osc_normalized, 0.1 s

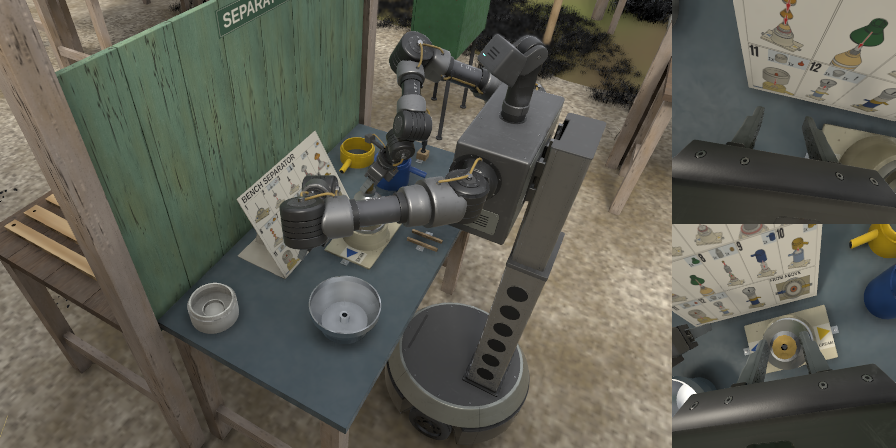R 402 88 226, 45 -3 -89, -2 -100 2, 43. L 484 319 93, 34 1 -94, 1 -100 0, 54. Base. Camera -134 1179 1194, 37 -62 -69, -86 -52 0

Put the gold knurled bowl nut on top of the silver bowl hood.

[0.000, 0.000, 0.000, -0.002, 0.003, 0.019, 0.21, 0.000, 0.000, 0.000, 0.000, 0.000, 0.000, 0.01, 0.000, 0.000, 0.000]
